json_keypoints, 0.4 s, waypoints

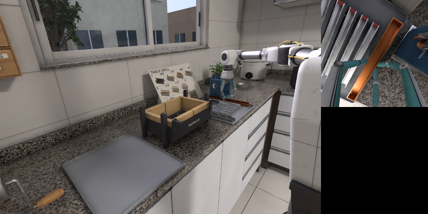R 625 -565 26, 0 0 -100, 14 -99 0, 25, tips 0 -29 199, 9 10 196, -9 10 196. Base. Camera -21 456 421, 77 -54 -35, -59 -80 -7
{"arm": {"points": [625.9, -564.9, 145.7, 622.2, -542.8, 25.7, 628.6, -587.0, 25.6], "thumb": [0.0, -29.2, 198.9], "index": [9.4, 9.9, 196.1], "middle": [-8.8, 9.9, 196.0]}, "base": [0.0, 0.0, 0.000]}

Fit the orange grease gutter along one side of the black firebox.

{"arm": {"points": [620.2, -545.9, 229.6, 617.7, -531.1, 109.7, 622.3, -560.8, 109.6], "thumb": [0.0, -7.6, 193.3], "index": [-0.7, -0.4, 191.1], "middle": [1.0, -0.5, 191.1]}, "base": [0.1, -0.2, 0.000]}
